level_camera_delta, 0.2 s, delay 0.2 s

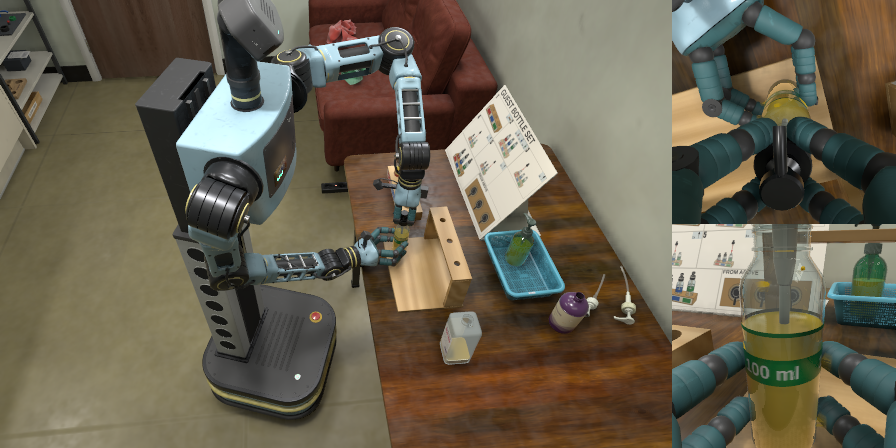R 185 1079 882, 92 4 40, 40 0 -92, 35, tips 19 -26 130, 19 26 131, -19 26 131, -19 -26 131. L 190 977 884, 0 100 0, 20 0 98, 4, tips 19 9 130, 19 -11 130, -19 -11 130, -19 10 130. Base. Camera 1132, 0 75 66, 100 0 0

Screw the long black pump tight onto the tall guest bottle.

R500500500500500500485t500514496i500478493m500477492r500523492 L500508500500515500496t499487494i501521490m501520490r501481490 B500500500
